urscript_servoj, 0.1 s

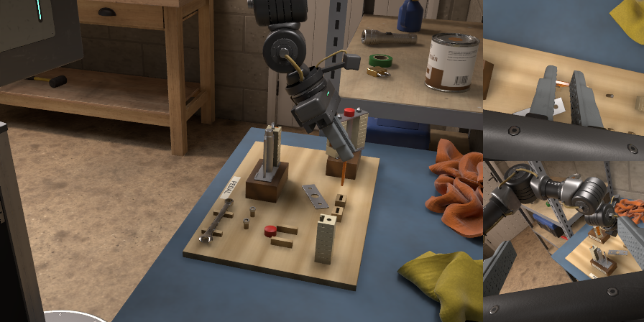R joints 102 44 -53 142 -50 -9 -36, 399 -36 497, 36 90 -23, 91 -40 -15, 110. L joints 99 24 -112 89 -64 -26 -13, 687 228 127, 55 13 -82, 23 -97 0, 16. Torso joints 764. Base. Camera 963 -623 558, -44 77 -46, 87 50 1
servoj([1.7799, 0.7651, -0.9259, 2.4780, -0.8751, -0.1508, -0.6346]) # right
rq_move(0) # right
servoj([1.7203, 0.4166, -1.9502, 1.5480, -1.1245, -0.4482, -0.2350]) # left
rq_move(218) # left
set_torso([0.764])
set_base([0.000, 0.000, 0.0000])

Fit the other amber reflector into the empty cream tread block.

servoj([1.7767, 0.7688, -0.9248, 2.4761, -0.8730, -0.1476, -0.6391]) # right
servoj([1.7871, 0.3292, -1.9391, 1.5052, -1.1899, -0.3724, -0.1808]) # left
rq_move(229) # left
